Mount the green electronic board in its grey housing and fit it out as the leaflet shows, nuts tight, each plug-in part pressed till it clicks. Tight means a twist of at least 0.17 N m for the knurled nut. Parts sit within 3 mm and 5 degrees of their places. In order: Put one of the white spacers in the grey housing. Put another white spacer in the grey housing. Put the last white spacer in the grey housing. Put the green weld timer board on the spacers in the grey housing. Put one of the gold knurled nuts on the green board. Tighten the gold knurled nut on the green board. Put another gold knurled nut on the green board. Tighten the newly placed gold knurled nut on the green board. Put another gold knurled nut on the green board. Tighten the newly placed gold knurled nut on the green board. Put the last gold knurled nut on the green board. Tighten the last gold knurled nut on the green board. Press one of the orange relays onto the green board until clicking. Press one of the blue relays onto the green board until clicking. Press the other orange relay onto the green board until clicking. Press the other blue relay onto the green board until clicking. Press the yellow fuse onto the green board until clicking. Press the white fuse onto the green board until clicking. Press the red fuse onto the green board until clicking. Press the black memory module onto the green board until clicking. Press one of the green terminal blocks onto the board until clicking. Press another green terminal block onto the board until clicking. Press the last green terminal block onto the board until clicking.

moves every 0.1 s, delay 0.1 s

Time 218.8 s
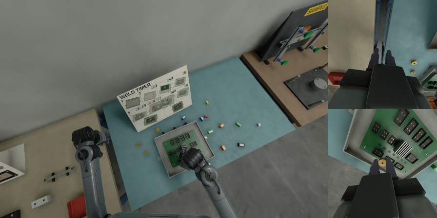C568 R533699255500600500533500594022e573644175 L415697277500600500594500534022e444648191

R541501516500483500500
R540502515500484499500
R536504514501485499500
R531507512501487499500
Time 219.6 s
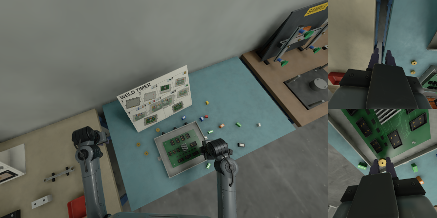C568 R560704265500600500495500600022e554645176 L415697277500600500594500534022e444648191

hold
R499500500
hold
R499502500
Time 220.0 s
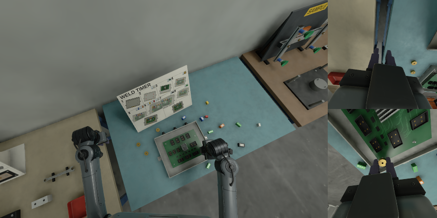C568 R560704265500600500495500600022e555645176 L415697277500600500594500534022e444648191

R499505500
R499506500
R499506500
R500506500
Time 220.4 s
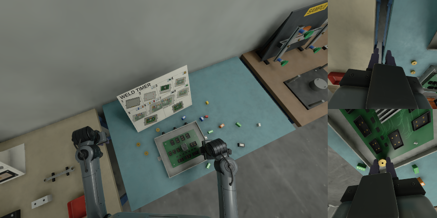C568 R560706265500600500495500600022e557645176 L415697277500600500594500534022e444648191

R499506500
R499504500
hold
hold
R499503500500522501500
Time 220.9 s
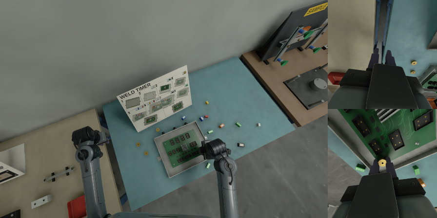C568 R560708265501600500495500600022e558645176 L415697277500600500594500534022e444648191

R499503500500544501500
R499502500500551500500
R499502500500551500500
R499502500500551500500
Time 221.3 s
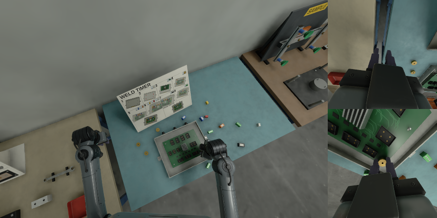C568 R560707265500600500545500589022e560645175 L415697277500600500594500534022e444648191

R499502500500552500500
R499502500501552500500
R499502500501552500500
R499502500500552500500
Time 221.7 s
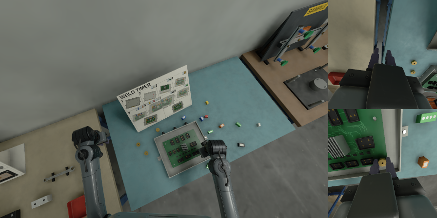C568 R560707265500600500595500532022e563645175 L415697277500600500594500534022e444648191

R499502500500552500500
R499502500500552500500
R499502500500551500500
R499502500500551500500
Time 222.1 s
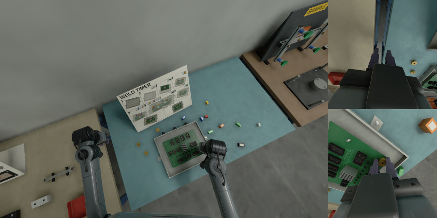C568 R560708265500600500593500464022e567645176 L415697277500600500594500534022e444648191

R499502500500552500500
R499502500501552500500
R499502500501552500500
R499502500500552500500
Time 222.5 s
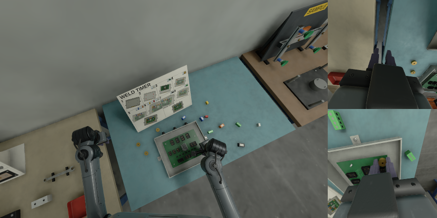C568 R560708265500600500532500405022e570646179 L415697277500600500594500534022e444648191

R499502500500551501500
R499502500500551500500e506504514
R499502500500552500500
R499502500500552500500e501502507
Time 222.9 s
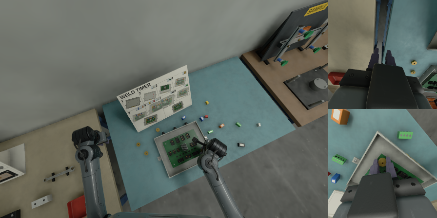C568 R560708265500600500465500406022e574647184 L415697277500600500594500534022e444648191

R499502500500552500500e498501501
R499502500501552500500e496501499
R499502500500552500500e497501500
R499502500500552500500e497500500
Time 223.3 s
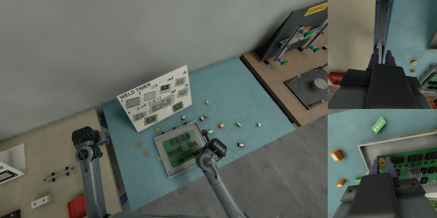C568 R560707265500600500405500468022e576647186 L415697277500600500594500534022e444649191

R499502500500548500514e497500500
R499502500500530500509
R499502500500511500500
hold
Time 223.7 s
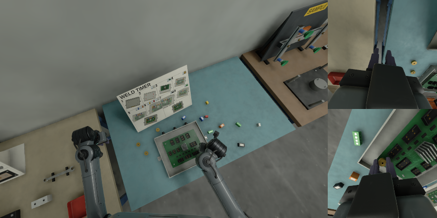C568 R560708265500600500405500531022e576647187 L415697277500600500594500534022e444648191

hold
hold
R499500500
R499499500
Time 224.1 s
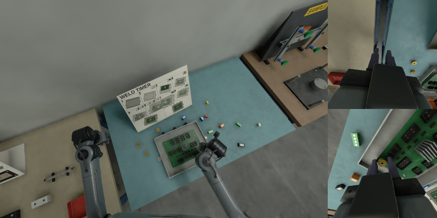C568 R560708265500600500406500533031e575648187 L415697277500600500594500534022e444648191

R500498500500497500500
R501498500500478500500
R500499500500459500500
R499500500500451500500
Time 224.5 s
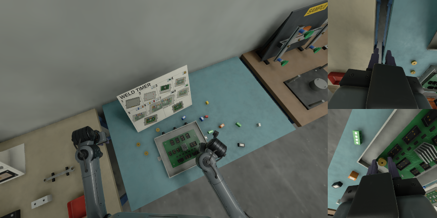C568 R560707265500600500402500519031e576647186 L415697277500600500594500534022e444648191

R500500500500449500500
R501500500500449500500
R500500500501449500500
R499500500500450501500
